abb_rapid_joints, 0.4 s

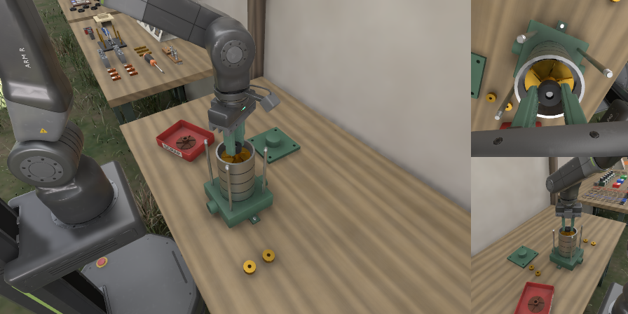R joints 17 21 99 0 60 46, 422 -176 203, 0 0 -100, -89 -46 0, 27. Torso joints 433. Camera 206 -574 604, 34 63 -70, 86 -51 -4
MoveAbsJ [16.5,21.5,98.9,-0.2,59.6,46.2], vmax, fine, tool0;
g_MoveTo 27.5;
Set_torso [432.8];

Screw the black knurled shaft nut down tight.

MoveAbsJ [16.6,21.6,98.8,-0.1,59.8,102.1], vmax, fine, tool0;
g_MoveTo 0.0;
